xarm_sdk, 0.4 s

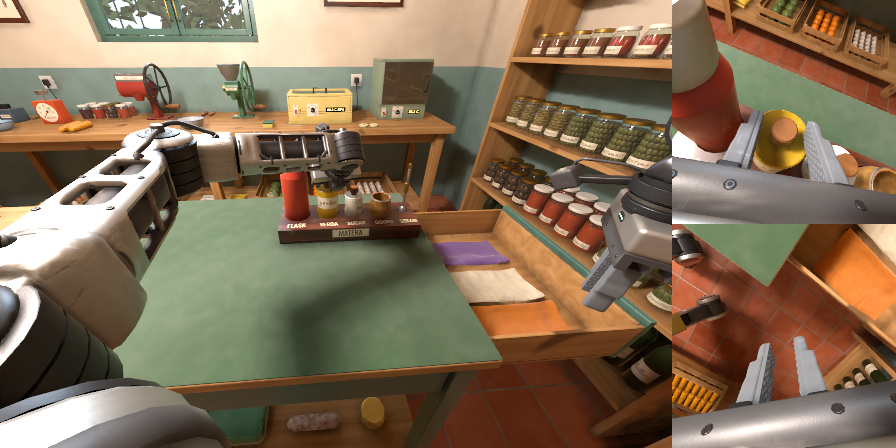R 481 -97 981, 0 -2 -100, 100 -2 0, 22. L 603 431 948, 48 60 -64, 79 -62 0, 43. Base. Head 35 34. Camera 112 51 1235, 67 48 -57, 58 -81 0
right.set_servo_cartesian([480.9, -97.4, 981.2, -179.9, 1.2, 89.0])
right.set_gripper_position(169)
left.set_servo_cartesian([602.6, 430.6, 948.4, 179.6, -50.0, 52.1])
left.set_gripper_position(328)
base.move(0.0, 0.0, 0.0)
head.move(35.5, 34.4)

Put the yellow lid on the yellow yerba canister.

right.set_servo_cartesian([480.9, -97.3, 981.1, -179.9, 1.2, 89.0])
left.set_servo_cartesian([593.2, 418.8, 961.2, 179.6, -49.9, 52.1])
